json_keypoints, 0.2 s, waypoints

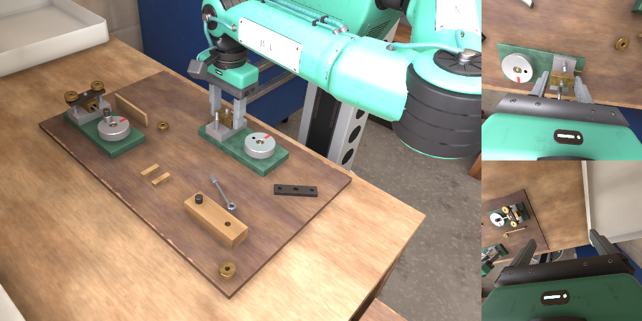R 573 -368 285, 0 0 -100, 0 -100 0, 110. L 418 61 66, 0 0 -100, 7 -100 0, 51. Camera 849 528 518, -53 -52 -67, -73 68 5
{"right": {"points": [573.3, -367.8, 404.5, 573.0, -302.8, 284.6, 573.0, -432.8, 284.5]}, "left": {"points": [418.7, 61.1, 185.5, 420.6, 25.8, 65.4, 415.8, 97.1, 65.6]}}

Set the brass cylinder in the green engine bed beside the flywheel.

{"right": {"points": [573.4, -367.6, 404.5, 573.2, -302.6, 284.5, 573.2, -432.6, 284.6]}, "left": {"points": [419.0, 61.1, 184.9, 421.1, 21.9, 64.8, 415.8, 101.0, 65.1]}}
